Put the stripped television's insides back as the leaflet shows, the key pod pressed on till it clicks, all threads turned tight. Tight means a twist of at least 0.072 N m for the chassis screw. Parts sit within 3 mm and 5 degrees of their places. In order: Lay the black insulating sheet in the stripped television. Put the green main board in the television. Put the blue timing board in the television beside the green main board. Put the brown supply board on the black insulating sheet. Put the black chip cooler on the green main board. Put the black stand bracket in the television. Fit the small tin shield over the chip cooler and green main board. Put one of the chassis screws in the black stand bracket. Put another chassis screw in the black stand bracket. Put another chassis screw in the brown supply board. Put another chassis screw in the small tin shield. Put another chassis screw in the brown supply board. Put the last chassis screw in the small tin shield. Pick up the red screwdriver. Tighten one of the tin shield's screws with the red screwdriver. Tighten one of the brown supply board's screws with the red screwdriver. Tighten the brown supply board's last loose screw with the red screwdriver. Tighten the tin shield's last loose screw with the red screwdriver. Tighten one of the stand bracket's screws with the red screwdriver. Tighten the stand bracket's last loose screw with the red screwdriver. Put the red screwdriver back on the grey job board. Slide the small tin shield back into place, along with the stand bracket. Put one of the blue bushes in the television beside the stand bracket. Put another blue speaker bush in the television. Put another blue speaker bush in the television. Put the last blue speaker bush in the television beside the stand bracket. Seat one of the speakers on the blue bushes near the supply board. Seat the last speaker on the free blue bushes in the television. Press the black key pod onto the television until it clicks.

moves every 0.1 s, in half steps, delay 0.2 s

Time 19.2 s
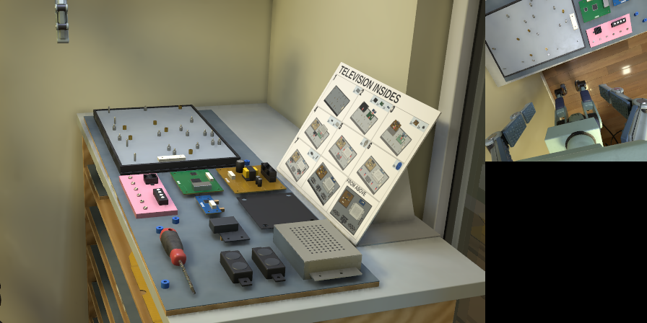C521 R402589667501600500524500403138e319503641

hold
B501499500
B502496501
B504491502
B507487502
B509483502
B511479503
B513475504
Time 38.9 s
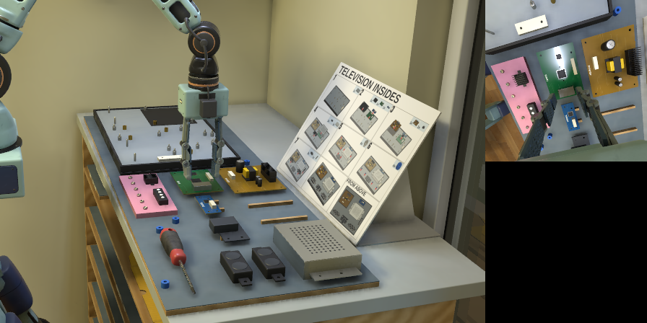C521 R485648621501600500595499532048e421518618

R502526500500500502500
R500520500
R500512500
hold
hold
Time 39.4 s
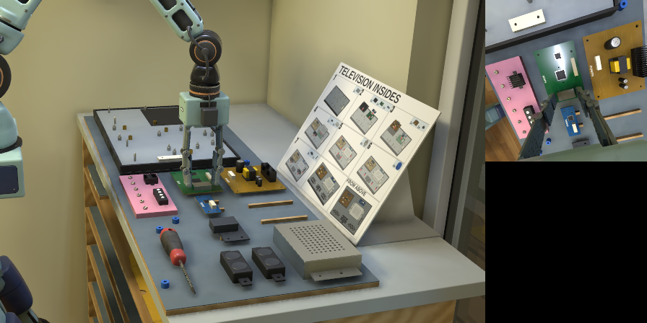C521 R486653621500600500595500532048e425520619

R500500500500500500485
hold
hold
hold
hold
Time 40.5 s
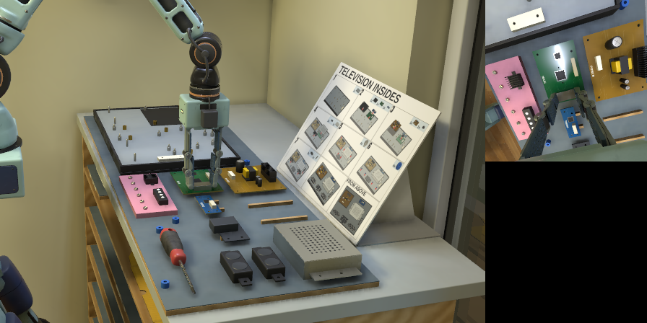C521 R486653621500600500595500532039e425520619

R500488500
R500476502
R500458502
R498442506
R492442529e460480503
R484454557500500500500
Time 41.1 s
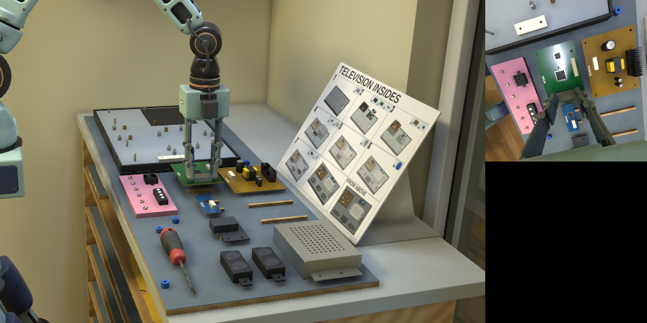C521 R486645622500600500595500532039e420517617

R478472584
R475486598
R473496604
R473500606
R471500606e485510541
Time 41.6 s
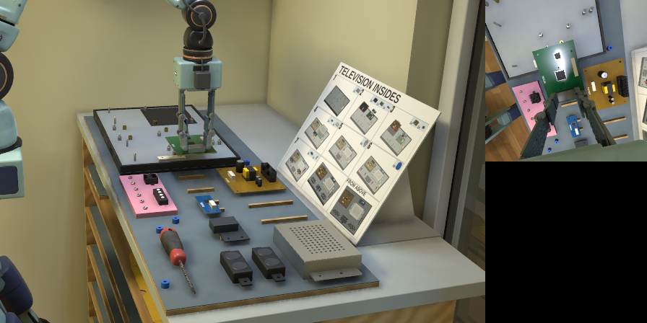C521 R480638645500600500595500531039e412515624

R471500604e485512543
R473506600e491516541
R476514592e495520540
R483524567
R489530541502498498500
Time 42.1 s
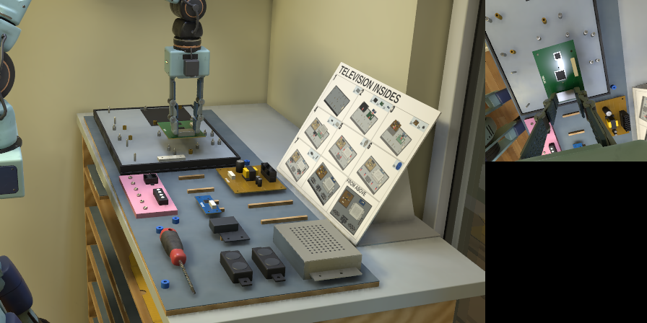C521 R472639673500600500595500531039e409520636

R495524518
R500512506502500500500
R500506500
hold
hold
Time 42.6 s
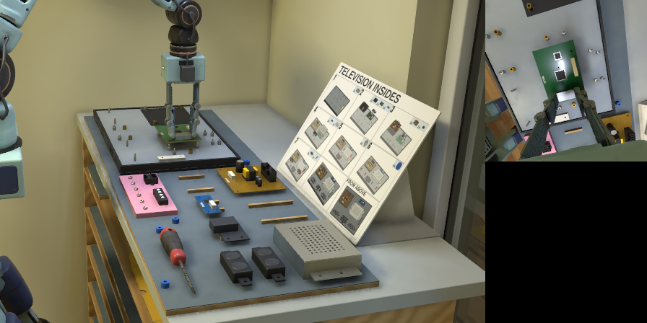C521 R471644679501600500595499532039e410523640

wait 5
R502502500
R502506500500500502500
R500508500
R500510500
R500510500
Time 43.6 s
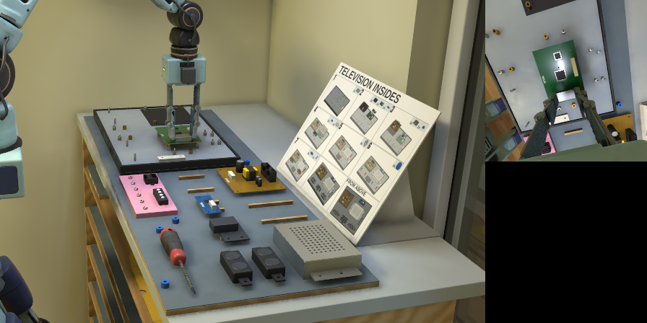C521 R471646679500600500595500532039e411523640

R500510500
hold
hold
R500502500500500500510
R500502500500500500509
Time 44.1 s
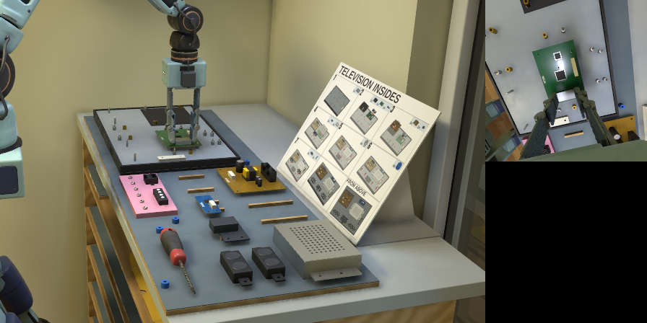C521 R471647679500600500595500532039e412524641

hold
hold
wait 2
R500488500
R502478498
R505468486
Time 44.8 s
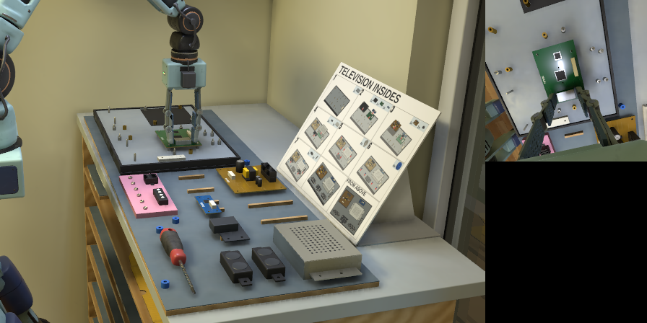C521 R471647679500600500595500532048e412524640

R508462469500500500496
R516468443
R522480418500500500494
R525490404
R527496400500502500496e506486466
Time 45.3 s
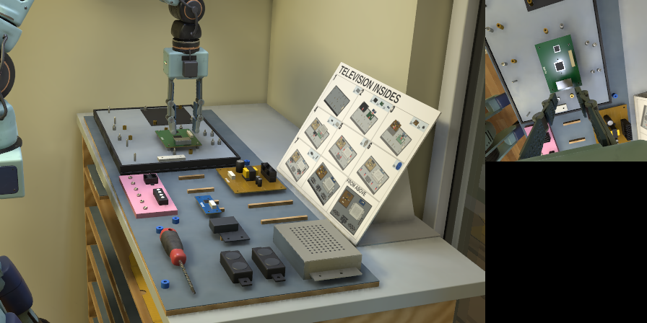C521 R473639669500600500595500532042e411518632

R527500400
R525500402498500500496
R527500400
R527500404500500500490
R527500400
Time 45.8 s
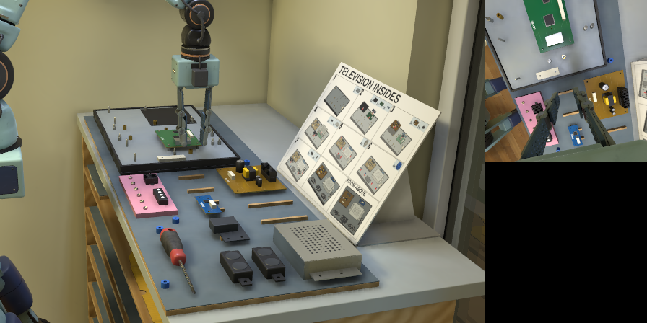C521 R481638642500600501595500531032e413515622

R527500402
R527502402
R525506404e523506478
R524520410
R521534422498500498500
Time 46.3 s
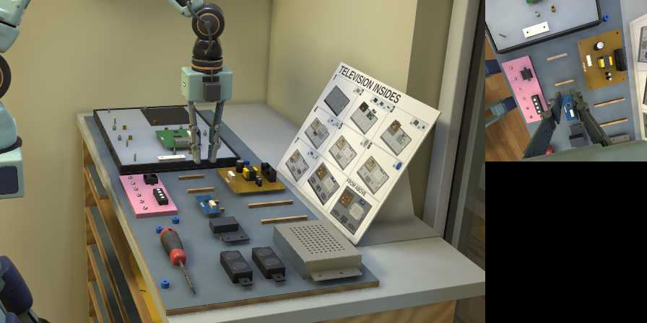C521 R488639614500600501595500531021e419515613

R514542449
R506540475
R501528492
R500514498
hold
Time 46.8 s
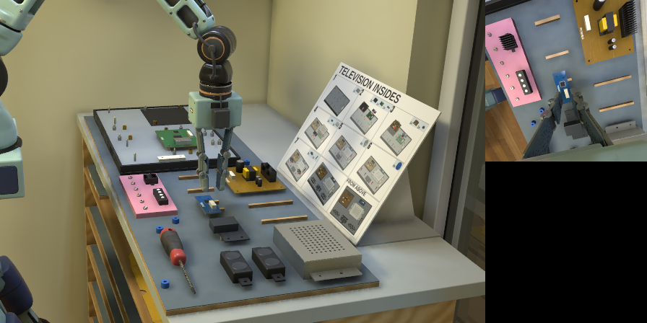C521 R492648599500600500595500531021e427520610

hold
hold
hold
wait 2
R500512500
R500524500
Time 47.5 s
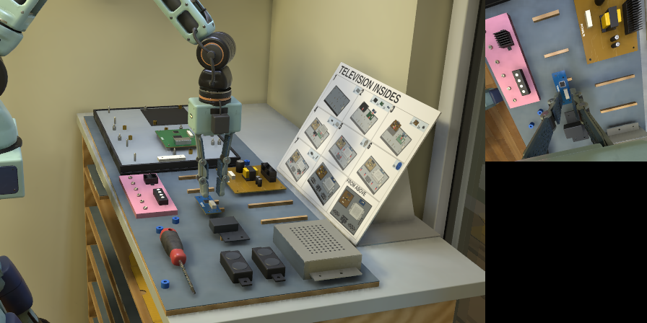C521 R492649599501600500595499531021e428520610

R500528500
R500524500
R500512498500498500500
hold
R500500500500500500500
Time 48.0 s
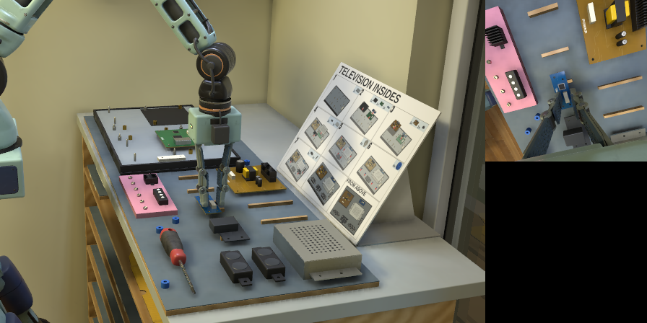C521 R492655599501600500595499532021e431522610

R500500500500500500479
hold
R500500500
hold
hold
hold
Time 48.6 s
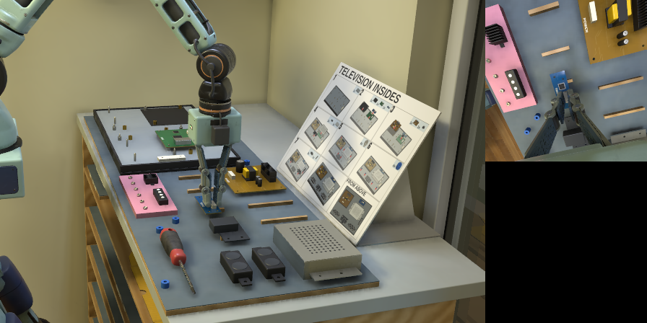C521 R492655599501600500595499532009e431522610

hold
hold
R500490500
R500476502
R501456508
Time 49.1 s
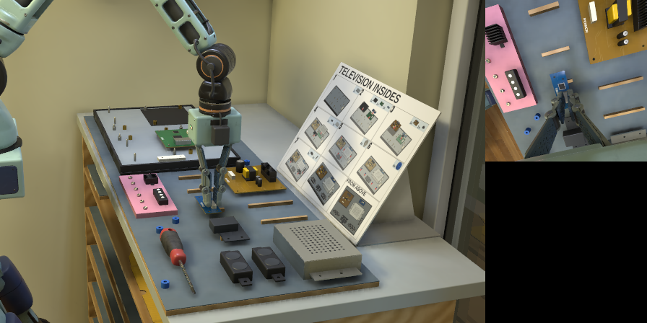C521 R492655599501600500595499532008e431522610

R501442518
R499442546
R497454576e468488530
R497472596
R498488606
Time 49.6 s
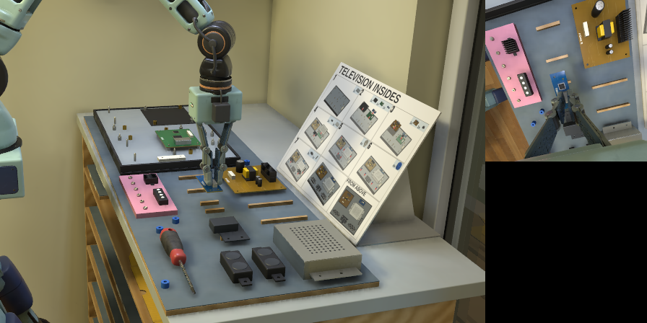C521 R492641607501600500595499532008e422517613

R498498606
R500500608
R498502608
R498502608e497518546
R498500608e498520550
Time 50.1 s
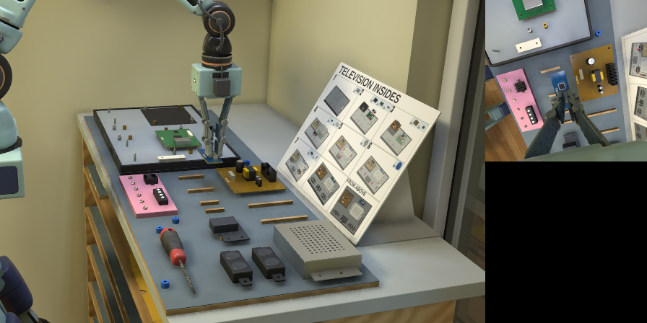C521 R492639636500600500595500532008e420519624

R500500608
R498500608
R498500606
R498502606502502500500
R498504606
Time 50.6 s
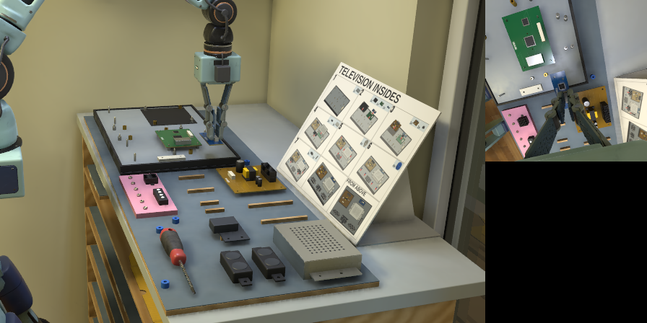C521 R491639666500600500595500532008e420526637

R499512598e503542548
R500518588
R500526558
R500528530
R501520510
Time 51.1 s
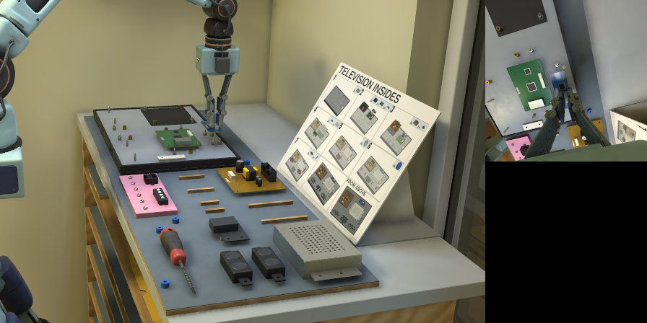C521 R490642693500600500595500531008e423538649

R500510502
hold
hold
hold
hold
hold
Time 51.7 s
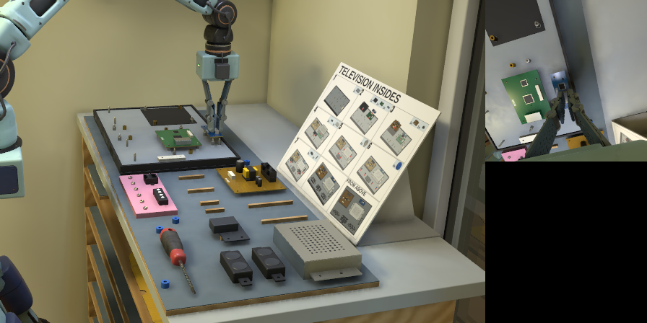C521 R490646695500600501595500531008e423539650

R500502498
R500504498
R500506498
R498508498
R498510500
R500512500500498498500
R500512500
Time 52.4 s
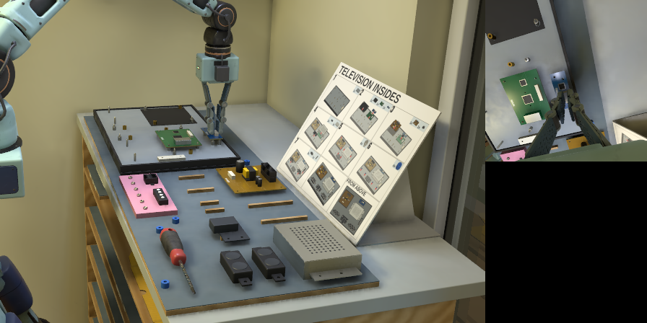C521 R490647694501600501595499531008e423540650

hold
hold
R498502498500500500510
R498502498500500500509
R500502500
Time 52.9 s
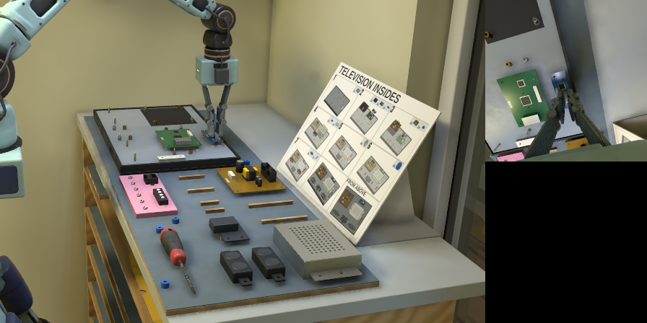C521 R490649694501600501595499532009e423540651

hold
hold
hold
R500488500
R500474498
R507458485
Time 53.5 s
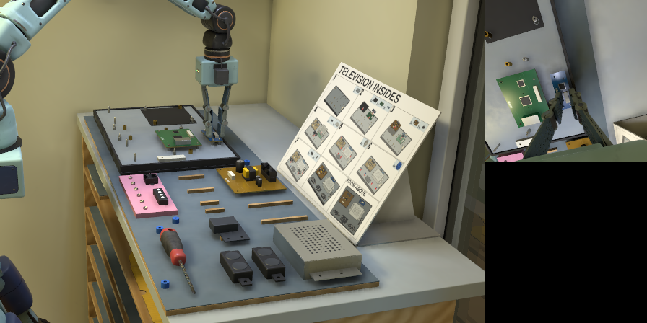C521 R490649694501600501595499532017e423540650

R514452467500500502506
R526462438
R536476413500500500510
R541488401e513478461
R541496397500502500510e518486465
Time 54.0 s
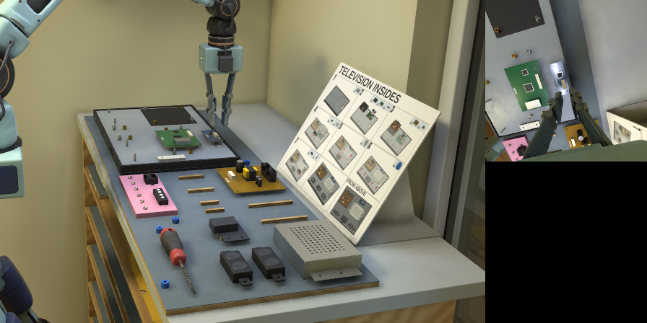C521 R496638681501600501595499532027e424533642

R541500397
R543500395
R541504399
R539512403498500502500
R533522422
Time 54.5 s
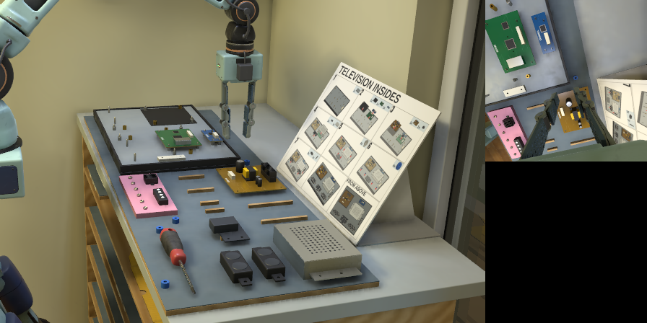C521 R506638656501600501595499531037e430530631

R524530444
R512526471
R503518492
Re499504508
hold
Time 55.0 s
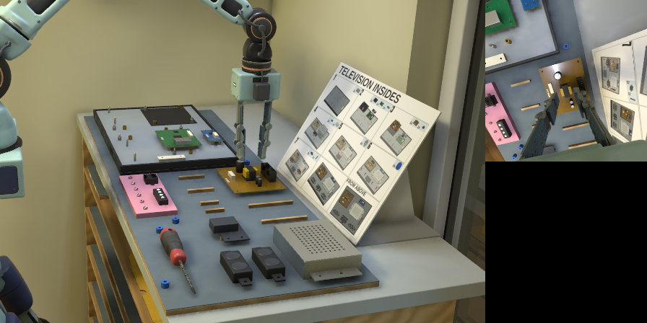C521 R513644640500600501595500531037e436533626

hold
R500500500
hold
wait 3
R500512500
R500524500500498498500
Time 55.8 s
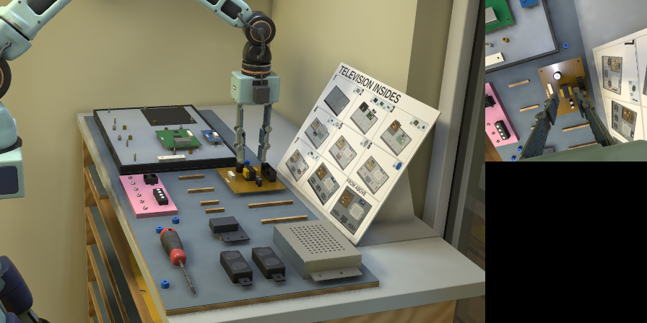C521 R512644640500600500595500531037e436533627

R500530500
R500528500
R500528498
R500522498
R500512500
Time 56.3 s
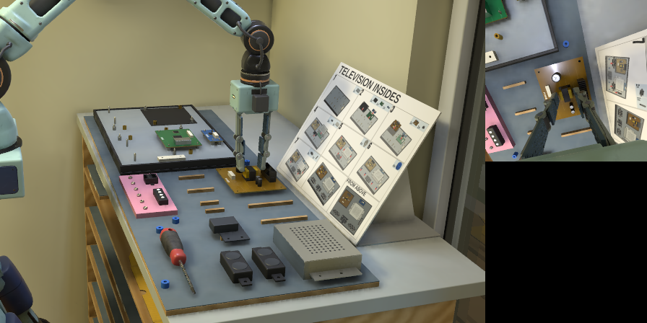C521 R512651640501600500595499532037e438536628

hold
hold
R500500500500500500486
hold
hold
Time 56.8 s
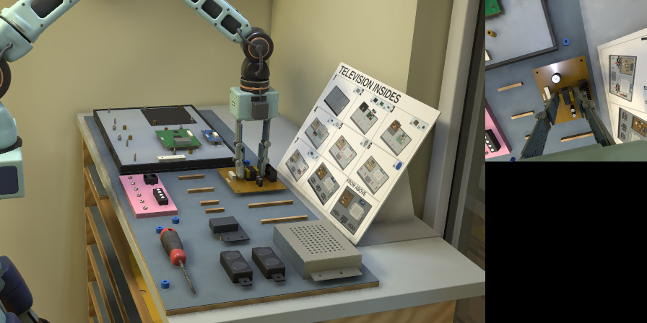C521 R512653640501600500595499532037e439536628

hold
hold
hold
R500500500500500500490
hold
hold
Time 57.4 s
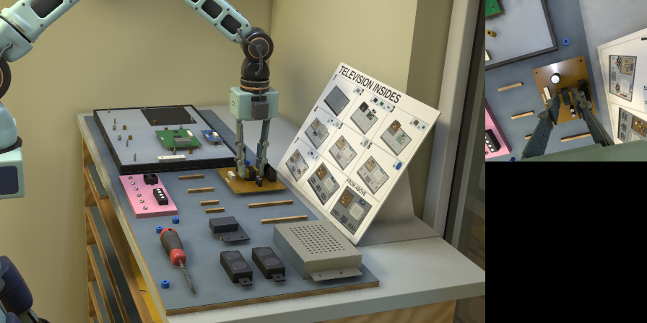C521 R512653640501600500595499532029e438536628

hold
hold
R500490500
R500476500
R498454502
R495438510
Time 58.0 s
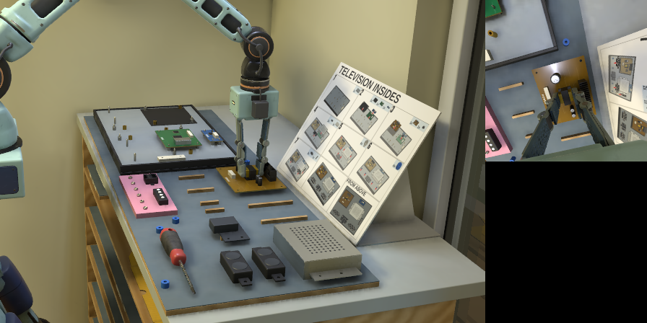C521 R512651640501600500595499532029e438535628

R480440535
R466450563e462478523
R456470583e462486535
R450488592e466494536
R447496596e468498536
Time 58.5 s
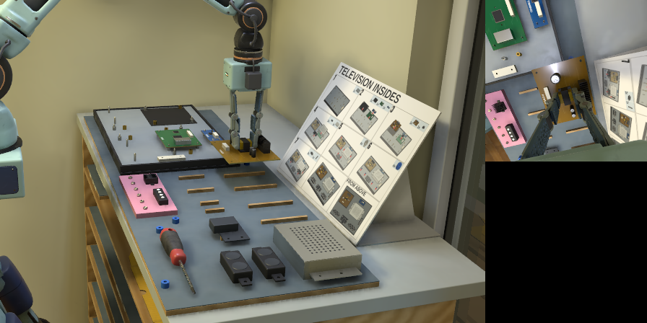C521 R506638652501600500595499532029e429529631

R447498598e470502536
R449498596e472504536
R449500594e474508536
R447500596e474510536
R447500598502500502500e477514538
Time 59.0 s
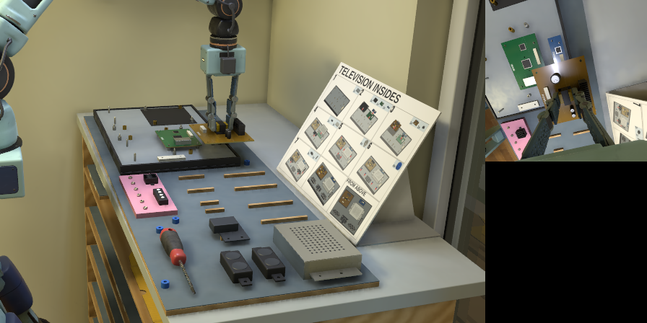C521 R491637679501600500595499532029e420530642

R447500596
R447498596
R447498596
R449498596
R449500596
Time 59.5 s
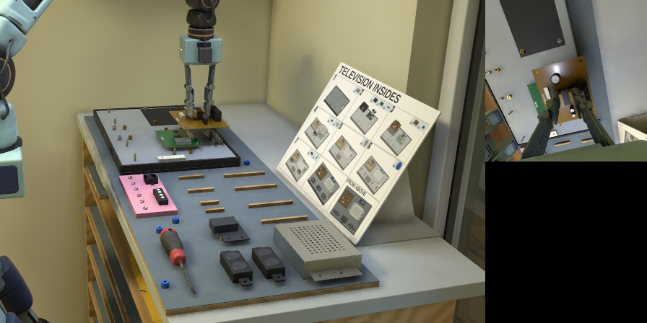C521 R476637706500600500595500532029e414535652

R449500598
R449500596
R449502594
R452512588e485560545
R459522575e489562541
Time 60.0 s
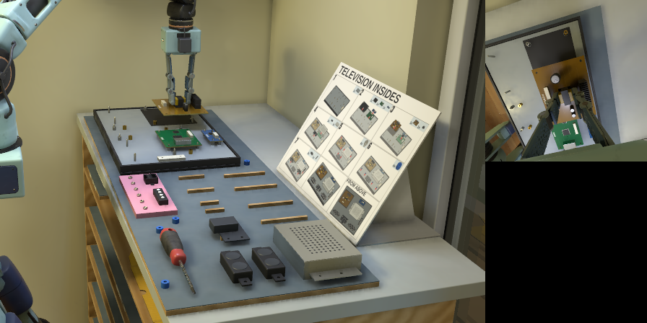C521 R462638732500600500595500532029e410547664

R473526548
R490524523
R499516508
R500508502
hold
